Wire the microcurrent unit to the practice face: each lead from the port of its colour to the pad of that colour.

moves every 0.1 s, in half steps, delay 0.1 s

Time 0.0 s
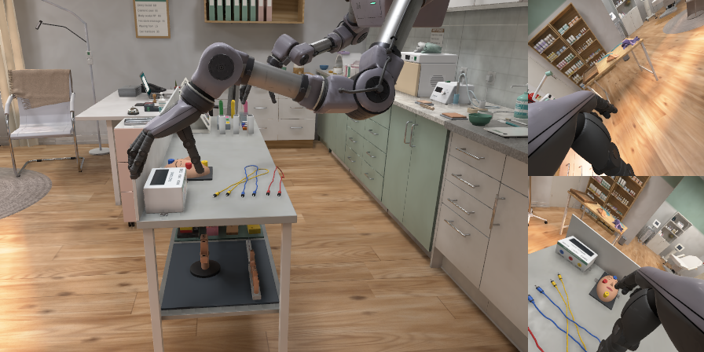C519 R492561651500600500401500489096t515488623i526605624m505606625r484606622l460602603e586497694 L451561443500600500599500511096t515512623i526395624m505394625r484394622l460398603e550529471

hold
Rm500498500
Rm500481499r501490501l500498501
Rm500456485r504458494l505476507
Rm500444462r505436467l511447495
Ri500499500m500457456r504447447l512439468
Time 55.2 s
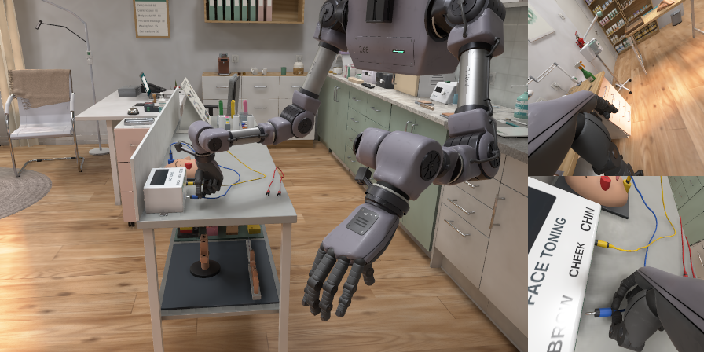C519 R445630571482589458534546582000t514538608i521552610m505545564r488543556l472540552e523569594 L527591387500600500584500555096t515512623i526395624m505394625r484394622l460398603e602559456

R494500498
R494500498
R492500500
hold
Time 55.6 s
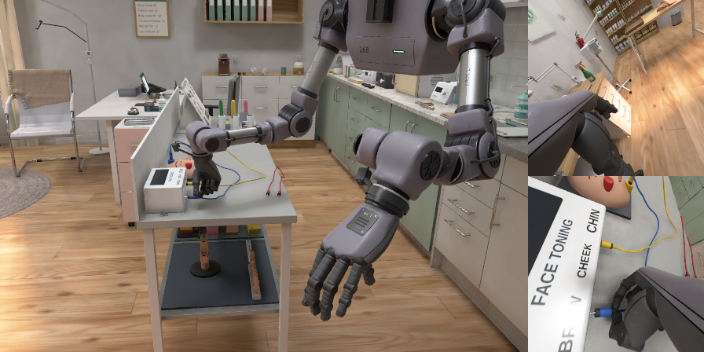C519 R443630571482589458534546582000t514538608i521552610m505545564r488543556l472540552e522568593 L527591387500600500584500555096t515512623i526395624m505394625r484394622l460398603e602559456

hold
Rt503505498
Rt503506497i500493496m500500499l500500499
R496498498t503509496i499491494
R494494496502492504500t504514493i499487491
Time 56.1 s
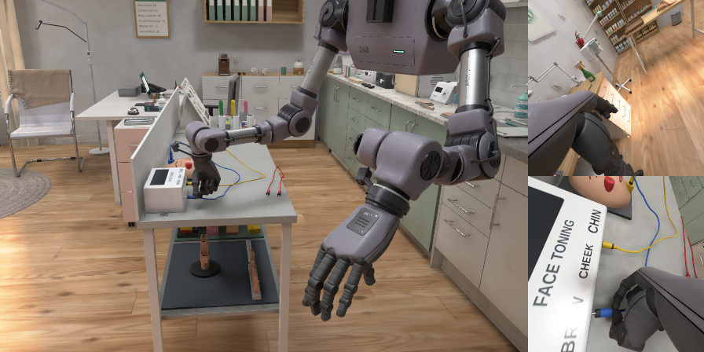C519 R443630571482589458534546582000t514538608i521552610m505545564r488543556l472540552e521568593 L527591387500600500584500555096t515512623i526395624m505394625r484394622l460398603e602559456

R490492494504482508500t505518490i499483487
R490490492504478510500
R490490490504478510500
R486490490502484508500r500500499
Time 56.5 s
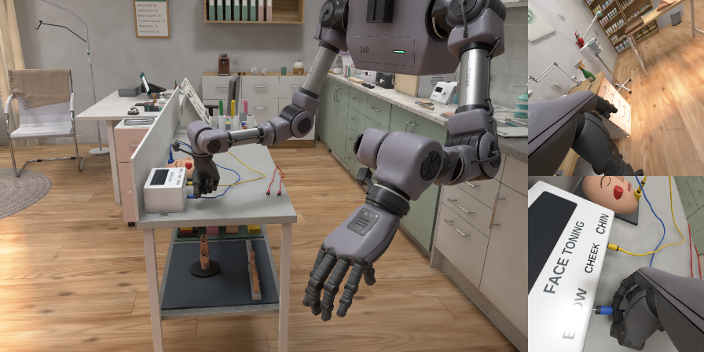C519 R443629571483589458522545587000t513540607i521553611m505545563r488543556l472540551e523568592 L527591387500600500584500555096t515512623i526395624m505394625r484394622l460398603e602559456

R482492492500494506500
R480490494
R474488492498500506500
R470486492
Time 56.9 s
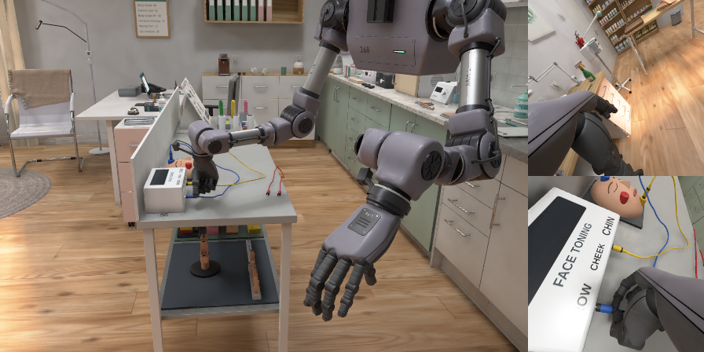C519 R442629570482589458518544588000t513540607i521554611m505545563r488543556l472540551e523568592 L527591387500600500584500555096t515512623i526395624m505394625r484394622l460398603e602559456

R468486492
R468486492
R474490494500498504500
R476490494
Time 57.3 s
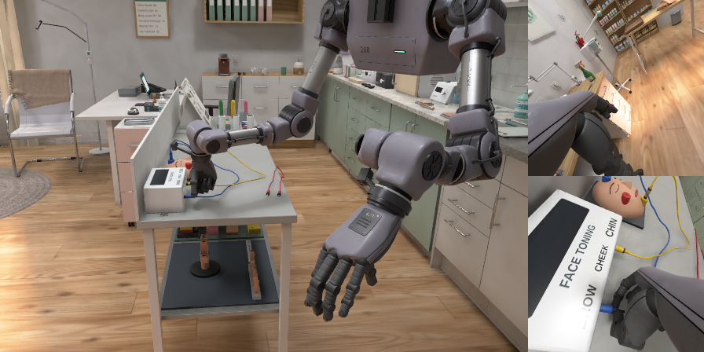C519 R440629570482589458518545588000t513541607i521554611m505545563r488543555l472540551e522568591 L528591387500600500584500555096t515512623i526395624m505394625r484394622l460398603e602559456

R478492494500498502500
R486496496
R494498498500498500500
R496498498
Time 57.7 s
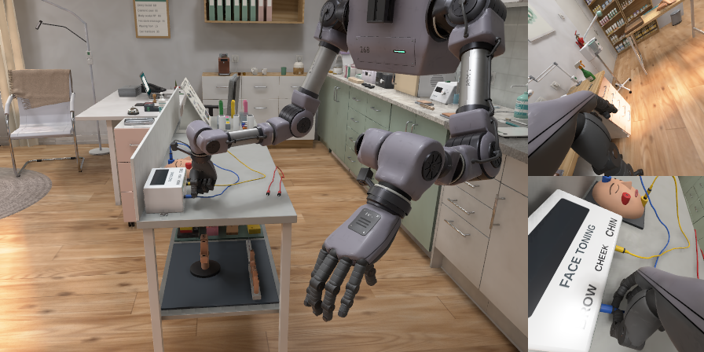C519 R440629570482589458518544588000t513540607i521554611m505545563r488543555l472540551e522568591 L527591387500600500584500555096t515512623i526395624m505394625r484394622l460398603e602559456

hold
hold
R498500500500500500500
hold
hold
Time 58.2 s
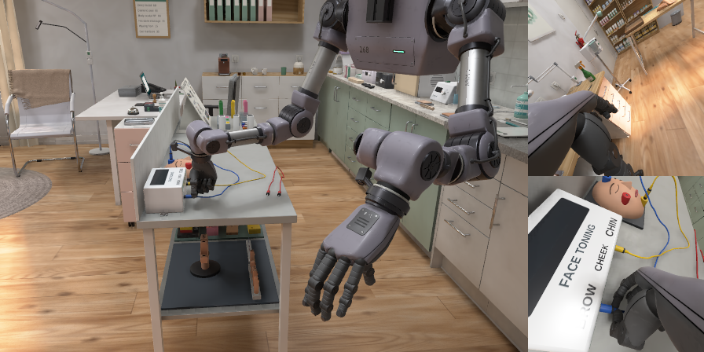C519 R441629570482589459518544588000t514540607i521554611m505545563r488543555l472540551e522568591 L527591387500600500584500555096t515512623i526395624m505394625r484394622l460398603e602559456

hold
R500500500500500500500
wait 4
Rt504513492i499484488m500500501r500500501
Rt503503497i500494494m500499505r500499505l500498504
Rt502493501i501506498m500499509r500500507l500499505
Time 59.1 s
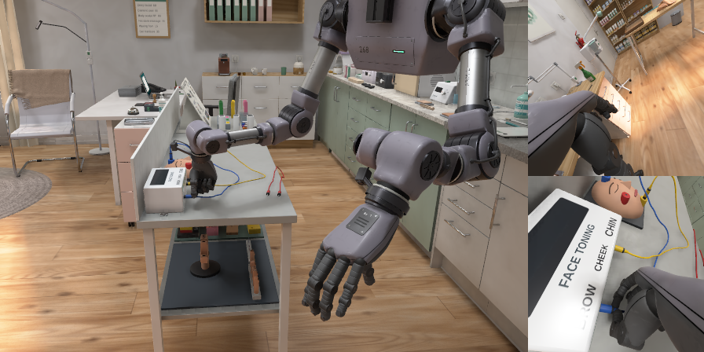C519 R441629570483589459518544588000t514540607i521554611m505545564r488543556l472540551e522568591 L527591387500600500584500555096t515512623i526395624m505394625r484394622l460398603e602559456

Rt501490502i501509499m500501507r500498508l501498507
Rt501490502i501510500m500500506r500498506l500499505
Ri501506501m500500504
R500500500t500498500i500502500
